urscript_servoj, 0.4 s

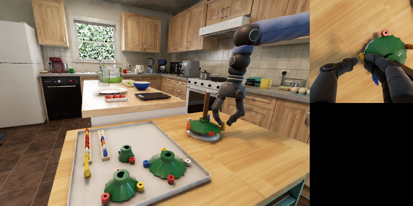R joints 116 67 -124 126 -72 2 111, 589 -399 77, 4 7 -100, 81 58 7, 17, tips 0 -21 176, 15 20 178, -15 19 178. Torso joints 663. Base. Camera 370 261 318, 69 -67 -26, -69 -72 3
servoj([2.0180, 1.1633, -2.1597, 2.1957, -1.2510, 0.0402, 1.9381])
rq_move(226)
set_thumb([0.000, -0.021, 0.176])
set_index([0.015, 0.020, 0.178])
set_middle([-0.015, 0.019, 0.178])
set_torso([0.663])
set_base([0.000, 0.000, 0.0000])

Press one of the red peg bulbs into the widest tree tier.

servoj([2.0810, 1.1440, -2.1470, 2.2276, -1.2850, 0.0944, 1.9908])
set_thumb([0.000, -0.020, 0.176])
set_base([0.000, 0.000, 0.0002])
